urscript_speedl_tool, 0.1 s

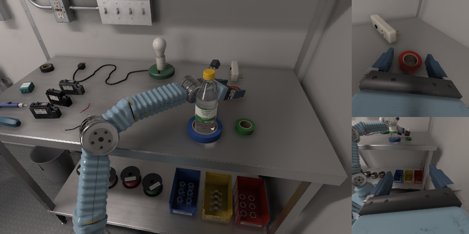R 163 411 -83, 12 21 97, 98 -17 -8, 94. L 214 452 695, 78 34 53, 56 0 -83, 83. Camera 1382, -2 65 76, 100 3 0

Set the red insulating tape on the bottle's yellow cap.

speedl(in_tool([0.000, 0.000, 0.000, 0.00, 0.00, 0.00]), a=5) # right
rq_move(0) # right
speedl(in_tool([-0.022, 0.005, 0.024, 0.00, 0.00, 0.00]), a=5) # left
rq_move(30) # left
